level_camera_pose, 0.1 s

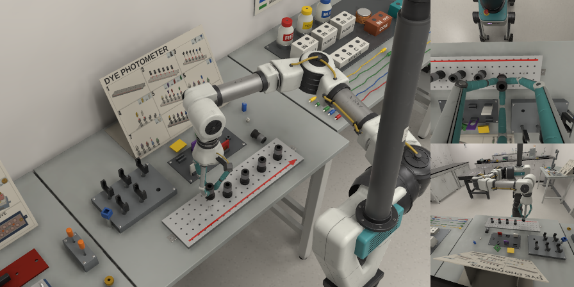R -23 1297 984, 1 100 0, -98 1 -20, 18, tips 0 -17 199, 13 7 200, -13 8 200. Base. Camera 1406, 0 75 67, 100 0 0
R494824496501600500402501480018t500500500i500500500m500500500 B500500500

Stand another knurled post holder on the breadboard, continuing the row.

R494834495500600500402500479004t500514496i483489493m517488493
